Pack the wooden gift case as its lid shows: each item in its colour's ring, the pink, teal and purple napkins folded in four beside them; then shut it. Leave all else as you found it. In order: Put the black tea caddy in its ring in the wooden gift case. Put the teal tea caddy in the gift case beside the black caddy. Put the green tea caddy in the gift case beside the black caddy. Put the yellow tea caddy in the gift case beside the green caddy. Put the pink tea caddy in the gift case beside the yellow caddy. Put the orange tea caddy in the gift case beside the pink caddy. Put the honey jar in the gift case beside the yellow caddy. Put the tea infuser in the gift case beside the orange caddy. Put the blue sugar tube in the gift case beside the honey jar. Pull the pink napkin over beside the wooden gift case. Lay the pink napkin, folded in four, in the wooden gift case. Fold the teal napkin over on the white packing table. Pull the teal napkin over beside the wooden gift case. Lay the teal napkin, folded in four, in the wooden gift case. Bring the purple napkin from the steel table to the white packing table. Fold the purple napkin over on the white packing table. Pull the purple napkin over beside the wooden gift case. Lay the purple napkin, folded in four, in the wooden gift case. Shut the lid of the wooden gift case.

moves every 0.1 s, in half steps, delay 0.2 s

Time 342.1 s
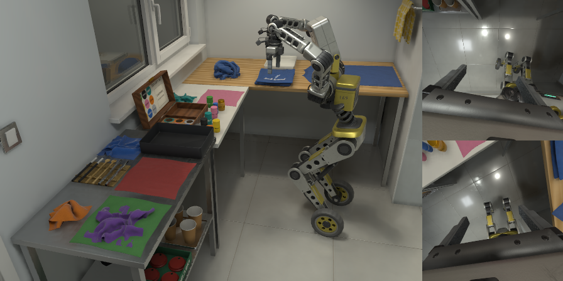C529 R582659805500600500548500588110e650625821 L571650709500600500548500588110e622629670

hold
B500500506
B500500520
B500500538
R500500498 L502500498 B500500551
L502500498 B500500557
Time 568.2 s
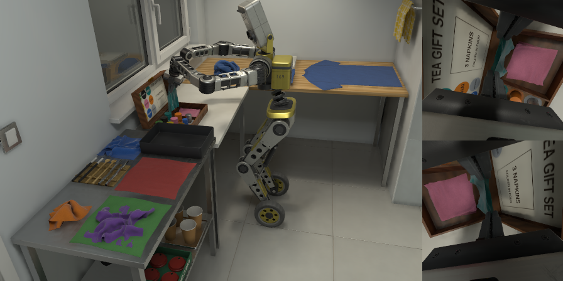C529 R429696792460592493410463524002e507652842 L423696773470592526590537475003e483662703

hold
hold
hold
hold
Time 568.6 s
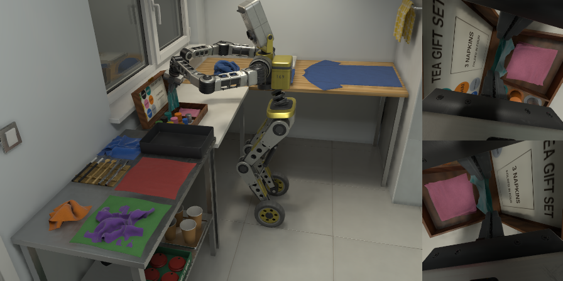C529 R429696792460592493410463524002e507652842 L424696773469592526590537475003e483662703

R498508500 L498508500
R496518501 L496518501
R494530501 L496530499
R494536501 L494534499e502510498
R494534501 L494534501e502506498
R496530501 L498530500
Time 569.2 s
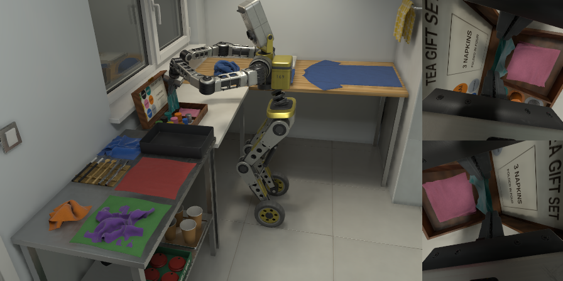C529 R428701792460592493410463524002e506655841 L423701773470592526590537475003e483665703

R506522499 L508522498
R520514496 L519514494
R531512493 L531510491
R535512490 L535512490
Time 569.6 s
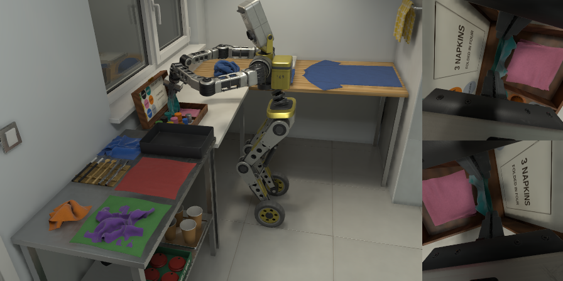C529 R429706792460591493410463524002e506658843 L423707773470592526590537475003e484666701

R535514490500500500500 L533514491
R531518491e502500518 L531516491
R529520494e501498514 L531520491
R529522492 L529522492
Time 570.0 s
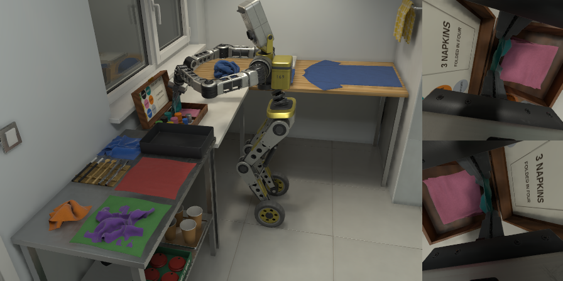C529 R436710790460591493410462524002e507658848 L431709771469591526590537476003e487668695

R529524492 L529524492
R529526494 L529526492
R531528491 L531530491
R531530491 L530530489
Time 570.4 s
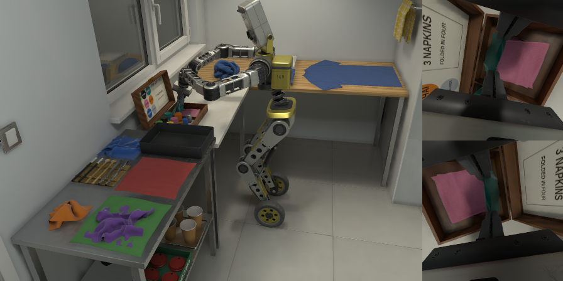C529 R443715789460591493410463524002e507659851 L437714769469592526590537476003e489670691

R531532491 L531532491
R529534492 L529532492
R527532494 L529532492
R527528492 L527530492
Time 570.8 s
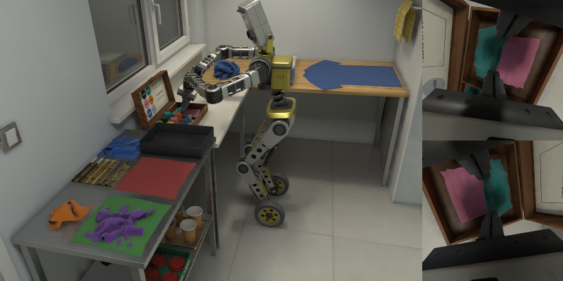C529 R450721787460591493410463524002e507662853 L444721767469592526590537476003e493672687

R527526492 L525526493
R523524495 L523522493
R521522495500500498500 L523520493500500498500
R521520495e500502500 L521518493
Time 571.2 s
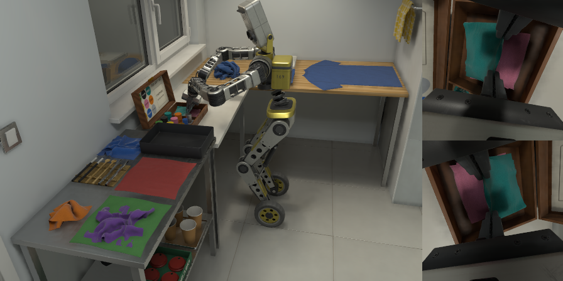C529 R456728785460591493410463524002e508665854 L450727765469592526590537476003e495674684

R521516495499500496500 L519518494499500496500
R520514496499500494500 L519516494499500494500
R514512497499502494500 L513512495499500494500
R508508498499502496500 L509508496497500497500
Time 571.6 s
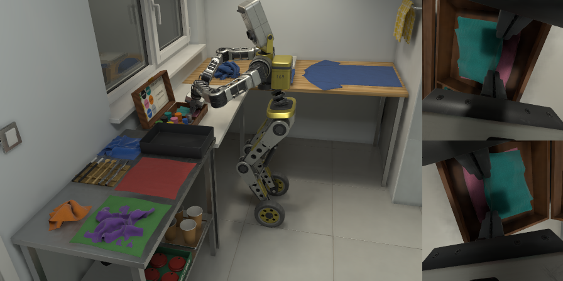C529 R460732784462592492409465524002e508666854 L455732764472592526591535476003e497675683

R504504499
R502502500500500498500
hold
hold
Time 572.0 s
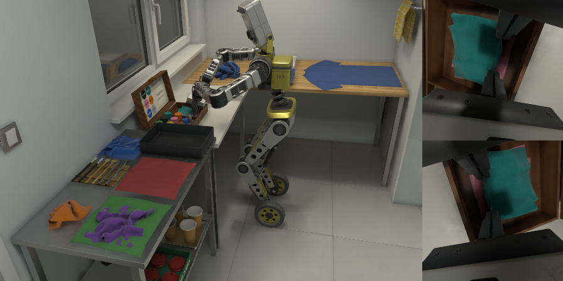C529 R462733783464593492409467525002e508667854 L456733764474593525591532475003e497676683

R502498500500500500510 L502500500500500498510
R506498499500500498520 L506498499499500496520
R508496498499500496500 L508496498499502496500
R508494498499500494500 L508494498499502494500
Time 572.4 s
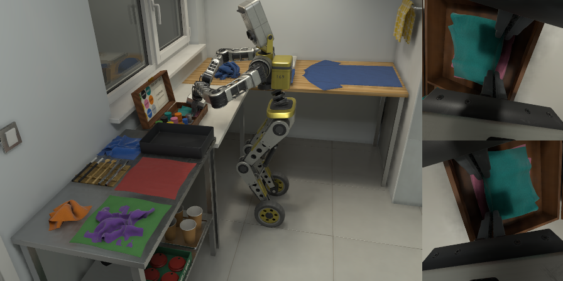C529 R462733783465593491409468525022e508667854 L457733763475594525592531475020e497676683

R506490499498500490500 L508492498498500490500
R506488499497500486500 L508488498497498486500
R506484499497500484500 L503484497497500484500
R504480501497500484503 L503480497495500485503
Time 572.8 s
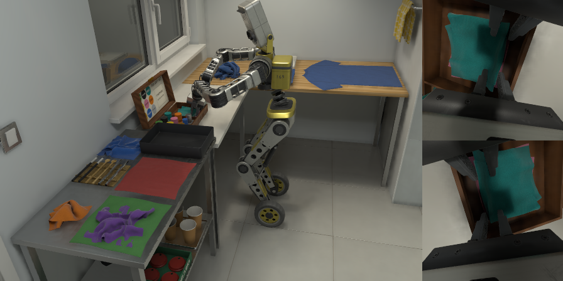C529 R464732783471595490407474525022e508666854 L459732763480595523593525475023e496675683

R502472502497500486500 L502472498495500487500e488482511
R501466504497500486500 L500466498495500487504
R501458506499500486500 L499458496494500489500
R502452510501500487505 L497452495492500490500
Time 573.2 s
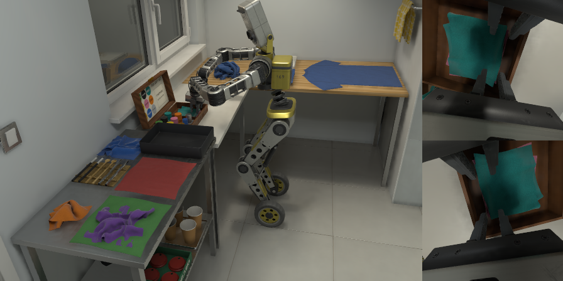C529 R465726783482598488404485526025e508665854 L459726762491598520595514474028e493671686

R502448510502500489500 L497448495492500490500
R500448510502500489503 L495448495492500492505
R500452510502500489500 L495452495492500493500
R500458508502502491503e501472494 L497458495494500493503
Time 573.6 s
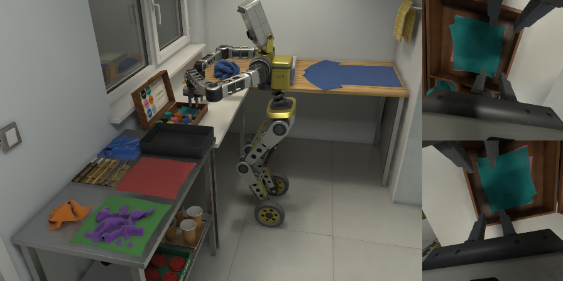C529 R465715785491599488403494526033e508660853 L458715761499599515596505474033e490667689

R501470506503500493500 L497468497495500495500
R501480504501500496500 L500480498
R500490502 L500490498
hold
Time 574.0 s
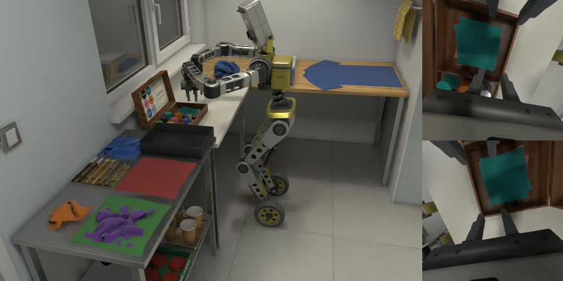C529 R465707787497599490403500526036e508656852 L458707760503599510596500473036e489664691

hold
hold
B496500500
B484500500
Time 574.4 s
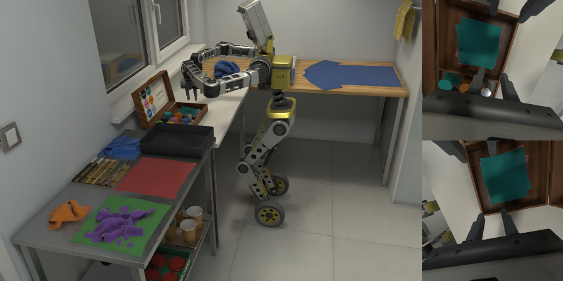C529 R465706787497599490403500526036e508655852 L458706760503599510596500473036e489664691

B468500500
B455500500
B451500500
B455500500
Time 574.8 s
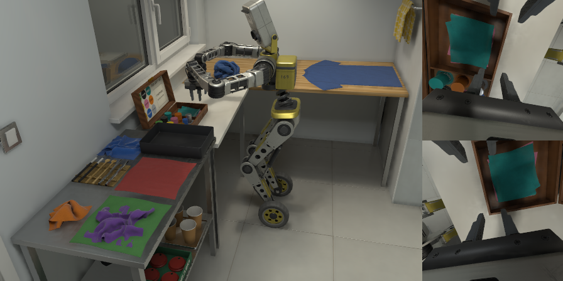C529 R477707784497599490403500526036e520655849 L470706757503599510596500473036e501664688

B466500500
B482500500
B496500502
B502500507
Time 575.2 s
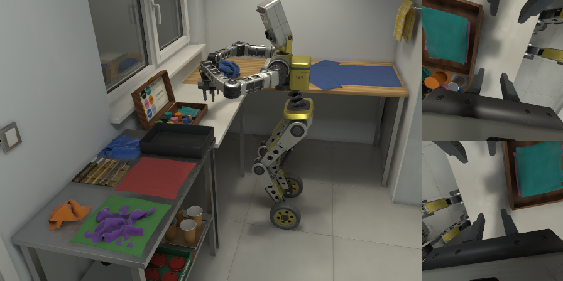C529 R493706780497599490403500526036e535655845 L485706753503599510596500473036e516664684

B502500514
B500500520
B500500527
R500500498 B500500534
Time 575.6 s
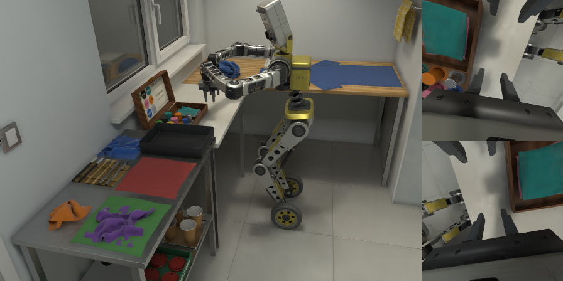C529 R492706776498599490403500522036e531655842 L485706748503599510597500477036e519664681

B499500540
L502500498 B499500545
B500500551
B500500556
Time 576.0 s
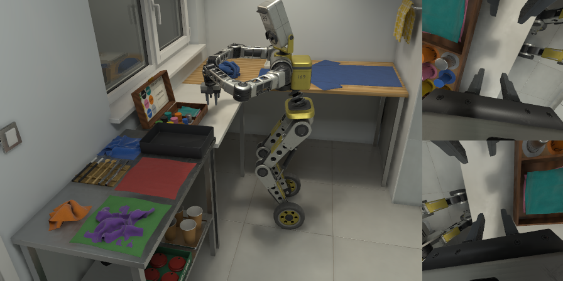C529 R492706762499599489401500510036e524655833 L489706734501599511599500489036e531664671

B500500561
B500500566
R500500498 B500500570
R500500498 L500500498 B500500573
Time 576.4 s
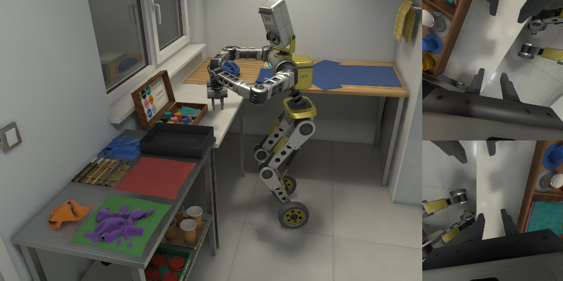C529 R497706741501599489400500492036e514655817 L499706713499599511600500508036e552664659

L500500498500498500500 B500500575
B500500578
R500500500500498500500 B500500580
B500500582
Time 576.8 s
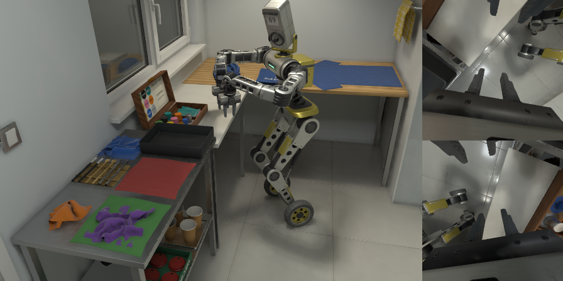C529 R507706717503599490405500469036e507655794 L516706690497599510595500532036e580664650

B500500583
B500500583
B500500582
B500500581
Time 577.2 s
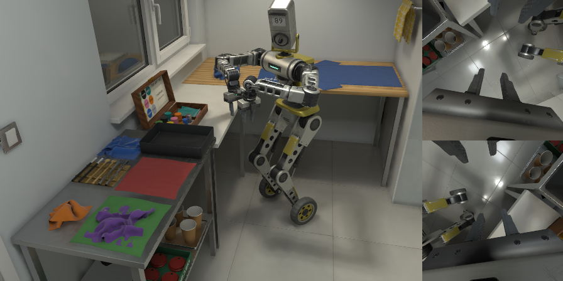C529 R525706694506599491417500445036e505655769 L540706670494599509584500555036e613664648

B500500580
B500500578
B500500575
B500500572
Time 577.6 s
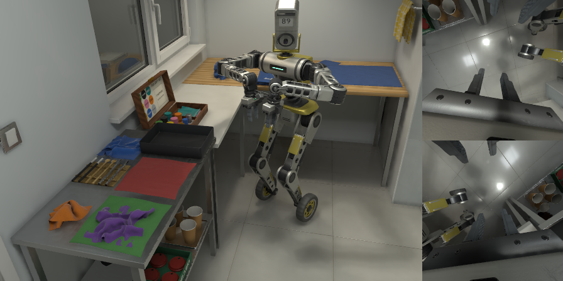C529 R548706677508599493433500426036e510655744 L568706657492599507568500574036e644664653

B500500569
B500500565
B500500560
B500500555
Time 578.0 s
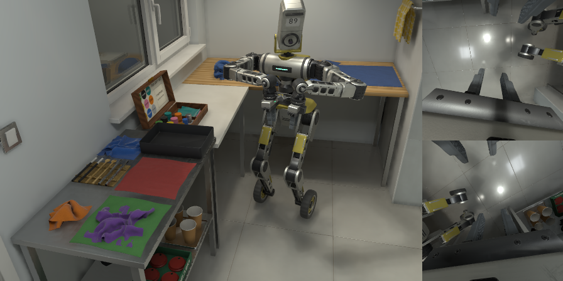C529 R570706667509599495450500413036e519655725 L594706652491599505550500586036e669664665

B500500550
L498500500 B500500545
R498500500 B500500539
R498500500500502500500 B500500533
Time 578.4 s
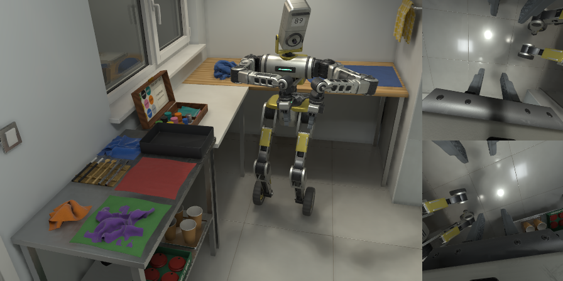C529 R587706663510599496465500406036e527655712 L613706652490599504536500593036e685664676

B500500526
B500500519
B500500513
R498500500 L498500500
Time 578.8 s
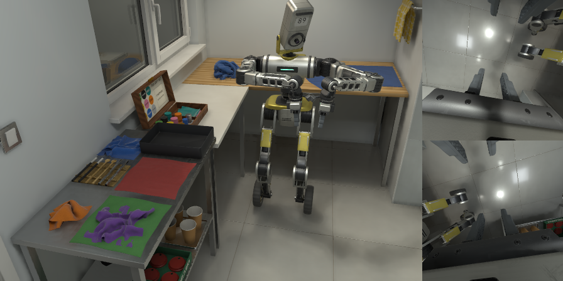C529 R597706662510599497472500404036e533655706 L624706653490599503528500596036e693664683

B501500501
L498500500500502500500 B505500500
B510500500
B514500500
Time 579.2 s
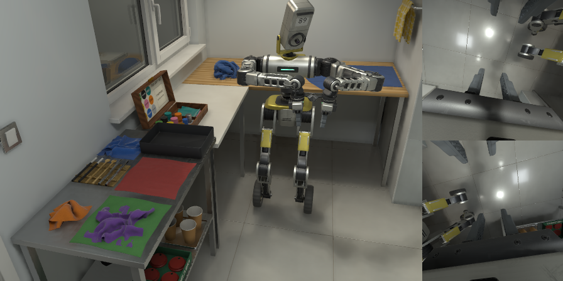C529 R597706661510599497473500404036e533655704 L624706653490599503528500596036e694664683

B518500500
B523500501
B527500501
B531500500
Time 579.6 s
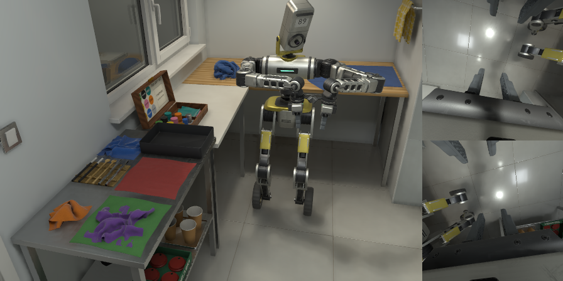C529 R595706653510599497473500404036e531655696 L622706646490599503528500596036e692664676

B535500500
B539500500
B543500500
B546500500
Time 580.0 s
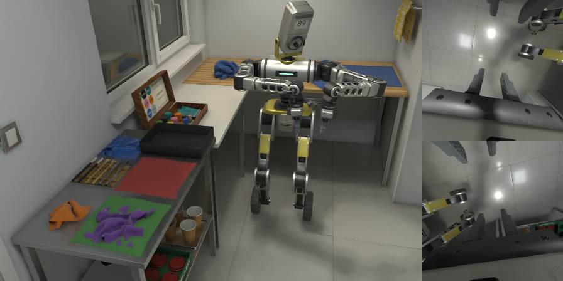C529 R591706638510599497473500404036e527655682 L618706631490599503528500596036e687664661

B549500500
B552500500
B556500501
B559500501
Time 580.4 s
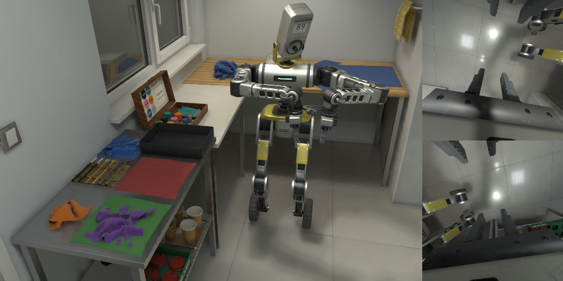C529 R585706618510599497473500404036e521655661 L612706610490599503528500596036e681664640

B561500500
B563500500
B566500500
B568500500
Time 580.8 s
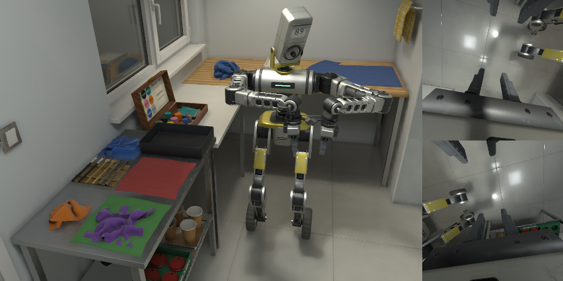C529 R578706591510599497473500404036e514655634 L605706584490599503528500596036e674664614

B569500501
B570500501
B572500500
B573500500
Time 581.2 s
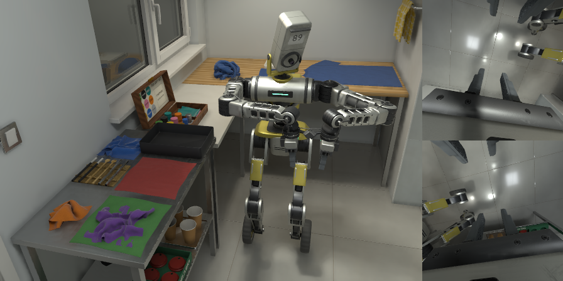C529 R570706562510599497473500404036e506655605 L597706554490599503527500596036e666664584

B573500500
B573500500
B574500501
B574500501
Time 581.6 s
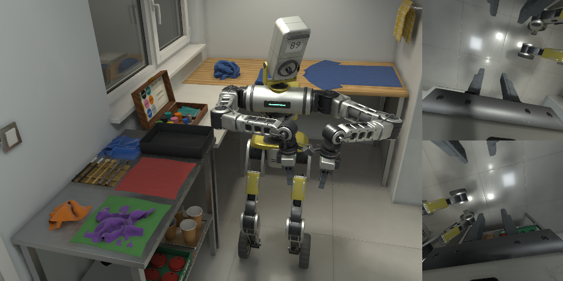C529 R561706530510599497473500404036e497655573 L588706523490599503527500596036e657664553

B573500500
B572500500
B571500500
B570500501
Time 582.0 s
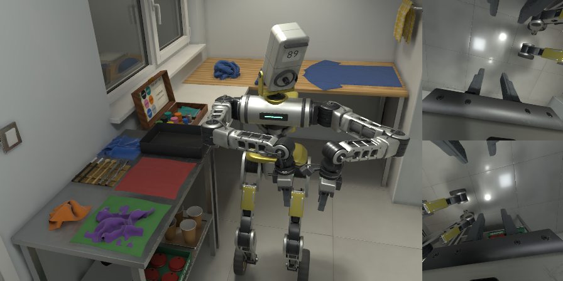C529 R553706499510599497473500404036e488655542 L580706491490599503527500596036e649664522

B569500501
B567500500
B564500500
B562500500
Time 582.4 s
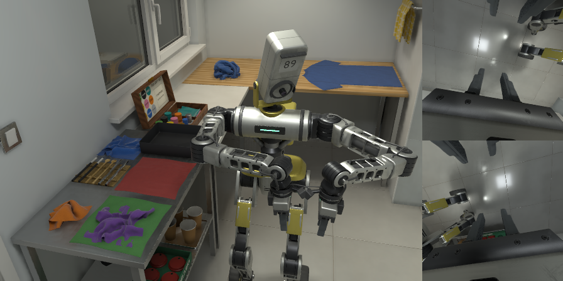C529 R545706469510599497473500404036e480655512 L572706461490599503527500596036e641664492

B560500500
B558500500
B554500501
B551501501
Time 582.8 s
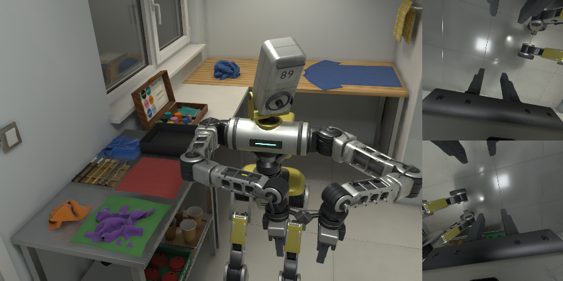C529 R537706443510599498473500404036e473655486 L564706435490599503527500596036e633664466

B548500500
B545500500
B541500500
B537500500
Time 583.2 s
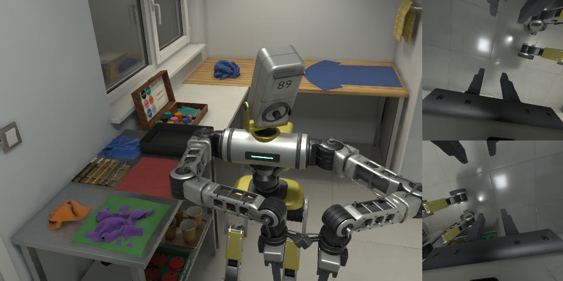C529 R532707422510599498474500404036e467655465 L559706414490599503527500596036e628664445

B533500500
B529500500
B525500500
B520500500
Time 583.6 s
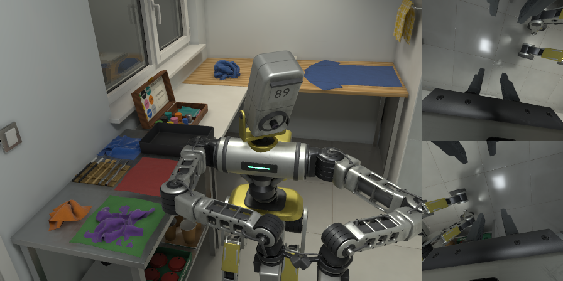C529 R528707407510599498474500404036e463655450 L555706400490599503527500596036e624664431

B516500500
B512500500
B508500500
hold
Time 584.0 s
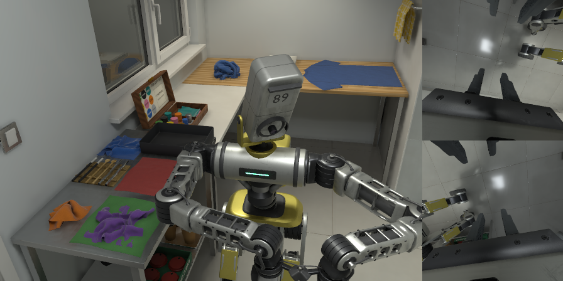C529 R526706400510599498474500404036e461655443 L553706393490599503527500596036e622664423

B501500497
B501500490
B502500482
B503500474
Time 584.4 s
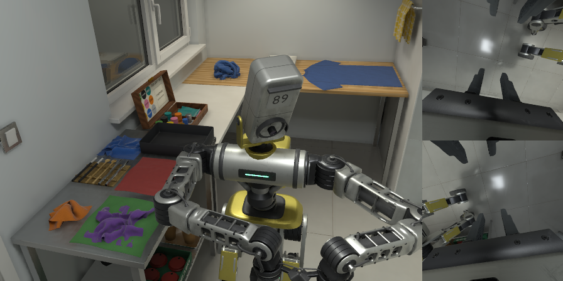C529 R524706399510599497472500404036e460655443 L551706391490599503528500596036e621664421

R498500500 L498500500 B505500467
B506500460
B506500454
B507500447
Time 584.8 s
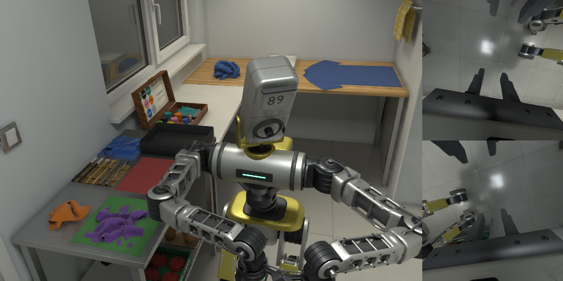C529 R512706399510599496463500407036e453655449 L538706388490599504538500593036e610664411

B508499441
R498500500 L498500498 B508499436
B508499432
B509500428
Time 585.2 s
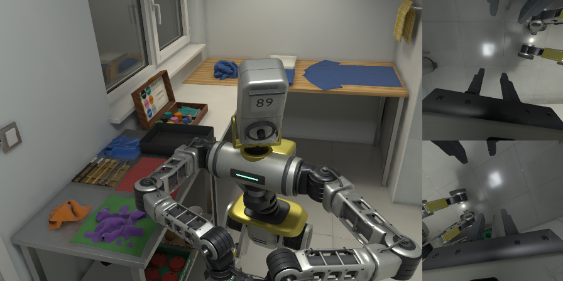C529 R491707401509599495447500415036e441655461 L515706386491599506554500584036e590664396

R500500500 B510500425
B510499422
B511499420
B511499419
